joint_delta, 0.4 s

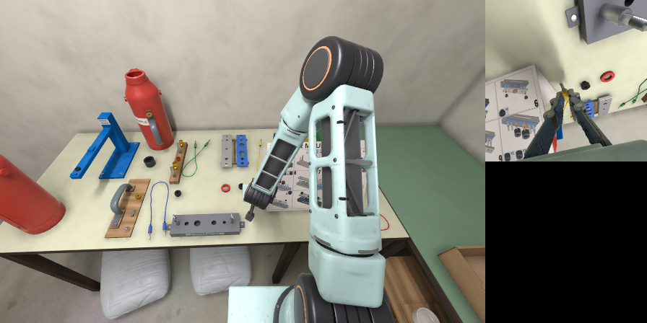R joints 6 47 24 138 32 -45 156, 480 83 84, 59 -3 -80, 4 100 -1, 12. Torso joints 426. Base. Head 0 47. Camera 0 135 782, 68 0 -73, 0 -100 0

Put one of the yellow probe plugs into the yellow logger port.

R543617523465457426474488 T499
